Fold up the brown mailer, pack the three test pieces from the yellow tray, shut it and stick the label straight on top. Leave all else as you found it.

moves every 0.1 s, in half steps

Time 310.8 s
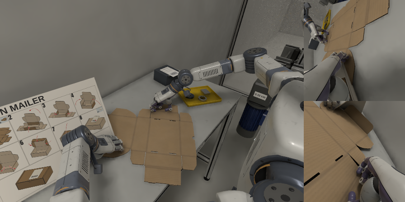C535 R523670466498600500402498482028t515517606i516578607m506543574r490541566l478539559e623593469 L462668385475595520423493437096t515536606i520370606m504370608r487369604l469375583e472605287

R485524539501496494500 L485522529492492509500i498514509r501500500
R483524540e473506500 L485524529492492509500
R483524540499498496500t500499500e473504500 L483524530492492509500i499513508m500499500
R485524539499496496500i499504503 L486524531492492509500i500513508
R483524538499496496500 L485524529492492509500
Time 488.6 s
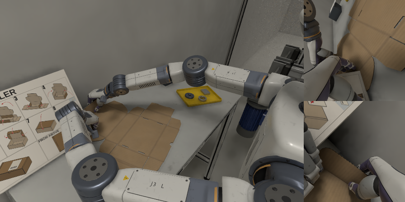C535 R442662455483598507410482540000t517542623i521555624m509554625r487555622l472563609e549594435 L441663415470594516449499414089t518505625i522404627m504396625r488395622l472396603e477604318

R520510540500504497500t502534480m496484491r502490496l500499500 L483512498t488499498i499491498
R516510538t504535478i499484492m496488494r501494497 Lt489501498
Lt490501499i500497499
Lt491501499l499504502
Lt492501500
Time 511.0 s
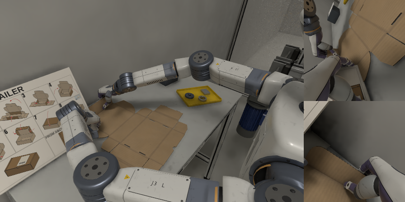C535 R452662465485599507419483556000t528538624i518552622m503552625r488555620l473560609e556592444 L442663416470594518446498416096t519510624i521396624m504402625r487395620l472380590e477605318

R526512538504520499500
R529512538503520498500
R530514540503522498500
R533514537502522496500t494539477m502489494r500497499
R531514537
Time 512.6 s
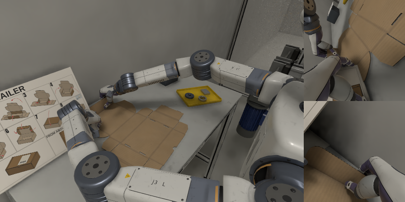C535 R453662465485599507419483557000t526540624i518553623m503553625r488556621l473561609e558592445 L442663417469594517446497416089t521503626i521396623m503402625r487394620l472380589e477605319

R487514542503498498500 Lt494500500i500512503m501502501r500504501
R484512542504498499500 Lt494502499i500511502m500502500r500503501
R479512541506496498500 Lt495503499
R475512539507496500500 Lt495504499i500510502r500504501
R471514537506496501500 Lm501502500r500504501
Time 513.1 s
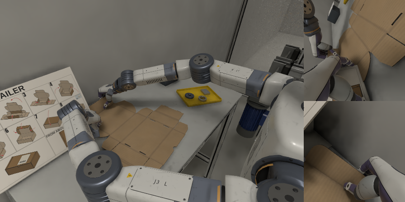C535 R451662466486599505414485550000t527535625i518550622m503549623r488553620l472559609e556595443 L442662416469594517446498416092t520505625i521396623m503401625r487393620l471380589e477605319

R473514533507498502500 Lt495503499
R478514534
hold
hold
Lt495502499i500509502m501501500
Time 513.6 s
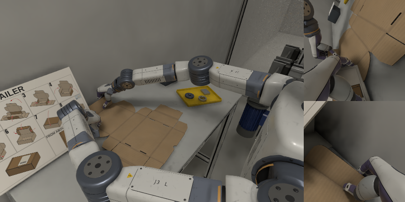C535 R450662467486599504413486547000t528533625i518549621m504548623r488553620l472559609e555596441 L442662416470594517446498416094t520508625i521396623m503401625r487393620l471380589e477605319

R487514532507508502500
R493514533507512502500
R501514534507516502500
R505514534507518502500
R509514536507518500500
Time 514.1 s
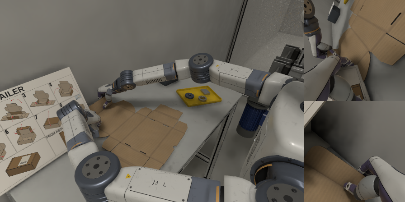C535 R451662466485599506416484552000t527535624i518551622m503550624r488553620l472560609e556594443 L442663416470594517446498416096t520509624i521395623m504401625r487393620l471380589e477605319

R515514536507518500500
R519516536506518501500
R523516538504518499500
R527516540503520498500 Li500510502m500502500
R530514540505520496500 Lt496495501i500512502m500503500r500505502
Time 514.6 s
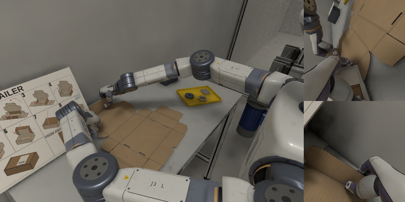C535 R453662465485599507421483559000t528539624i518552623m503553625r487556621l473561609e558592445 L442663416470594518446499416096t519510624i521396623m504401625r487393620l472379589e477605318

R532514539505520496500 Lt496492502i500513503m500504500
R533516537503520498500 Lt496495502i500512503
R532516539502518496500 Lt496496501i500511502m500502500r500504501
R527516540502514496500 Lt495498500
R522516539502512496500 Li500510502
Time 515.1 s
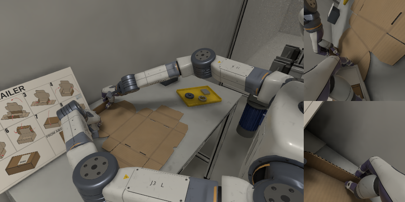C535 R456662465485598509424482563000t527540624i518553623m503555625r487557621l473560609e559590447 L442663417470594518445498416096t520509624i521395623m504401625r488393620l472379589e477605318

Lt495499500
hold
Lt495494502i499513503m501503501r500505502
R519512541502508496500 Lt495484503i499518503m501506500r500506502
R516508541502506496500 Lt496475503i499523503m500509500r500507502
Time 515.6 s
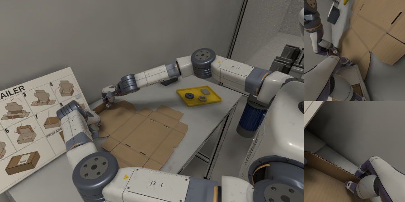C535 R455662465485598510424482563000t527540624i518553623m503555625r487557621l473560609e559590447 L442663417470593518445498417093t520507625i521396623m504402625r488392620l472379588e477605318

R513506540 Lt495481503i500520503m500507500
R510504540500506497500 Lt495489502i500517503m500504501r500506502
R507502540500504497500 Lt493497500i500514503
R507498540 Lt493501500i500513503m501502501r500504502
R506496538502504496500 Lt492503499i500512503m501502500
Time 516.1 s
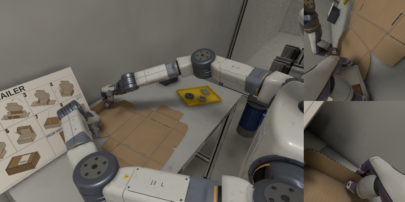C535 R455661466485599509422483560000t526540624i518553623m503554625r487557621l473560609e559590446 L442663417470594518445498416088t523502626i521396623m504402625r488393621l472380589e477605319

R505494536 Lt492504499i500511502r500503501
R503490538502504499500 Lt492505499i499510502m500502500
R501490537503504500500 Lm500501500r500503501
R499488536503504500500 Lt493503499
R499488536504504499500 Li500510502
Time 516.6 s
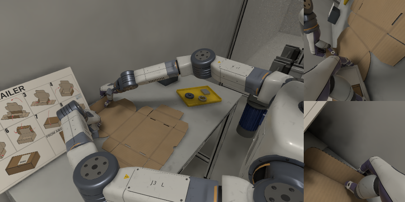C535 R454660466486599508420484558000t526539624i518553623m503553625r487556621l473561609e559590446 L442663417470594518445499416093t522506625i521396623m504401625r488392620l472379589e477605318

R497488535502504499500 Lr500498499
R497488535503504500500 Lt493502499
Li500510502r500498500
Lr500498500l500501501
Lr500499500
Lr500502500
Lt494493501i500514503m501504500r500503501
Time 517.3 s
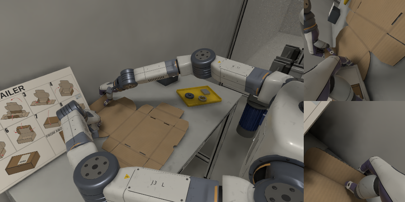C535 R453659466486599507419484556000t526539624i518553623m503552625r488555621l473561609e558590446 L442663417470594518446499416096t521508624i521395623m504400625r488389619l471378588e477605318

R500498533504506499500 Lt495482503i499520503m501507500r500503501
R500502530 Lt495471503i499525503m500510500r500503501l500502502
R499506528504504499500 Lt495470503r500504501
R499506526 Lt494475502r500503501
R498508524506502501500 Lt492489501i500520503m501506500r500501500l500502502
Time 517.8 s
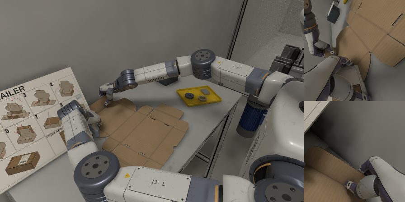C535 R453660466486599508418484555000t526540624i518553623m503553625r488555621l472561609e558591446 L443663417469594517446498416080t524495627i521396623m503403625r488391620l472379588e477604319

R498510521506502501500 Lt491498500i500516503m501504500r500499500
R498512521504502499500 Lt491503499i500514503m501503500
R497510520504502499500 Lt491506499i499512503m501502501r500498500
R497508520 Lt491508499i499511503m501501501
Lt491509498i500510502
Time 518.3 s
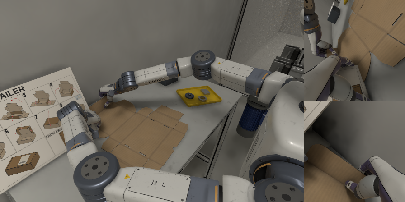C535 R453661466485599508416483552000t526541623i518554623m503553625r487556621l472561609e559592446 L442663416470594518446499416088t523502626i521396624m504402625r488389619l472379589e477605318

Ri502484492m502488494r501496499l502498500 Lt492507498m500501500r500501500
R497504520 Li500510502
Lt494503499
Rt497525488i501489495m500492496r500497499l501499500 Lt494503499i499509502r500499500
R496504518t499506498i500498499m500498499r500499500l500500499
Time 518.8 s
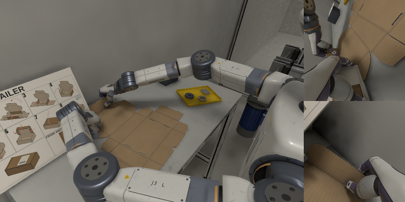C535 R453661466485599509416483552000t527540623i518554623m504553625r488555621l472561609e559592446 L442663416470594518445499416093t521507625i521396623m504401625r488389619l472379589e477605318

R496506518t500499500i500502500m500502500r500502500l500502500
R495506516503504498500t499497500i499504500m500504500r500504500l500503500 Lt494502499r500501500
R494506512t496494500i499507501m500510500r500508500l500506500 L477510490
R494506505t491480500i500522502m500520500r500515500l500514500 L489508496
R494508502t488470499i500534500m500525500r500519500l499519501 L500506500r500499500
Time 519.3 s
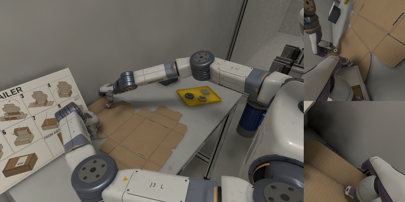C535 R453662467486599510417483553029t523525624i517570625m504569626r488568621l472572609e558592445 L441663415470593519446499416094t519510624i521398624m504403625r488390619l472380590e476605317

R493506500500500500500t491479500i503523500m500517500l500514500 L508504501l500501502
R494500499t495491500i503506500m500509500r500511500l500508499 L514500499
R497488500t498497501i503495501m500502500 L518492494r500501500l500501501
R498476501t497498501e498482501 L519482488i501502501m500494500r500506502l500501501
R498466501500500500500t499500500e500478503 L519478486t500501500i501495500m500492500r500506502l500515512
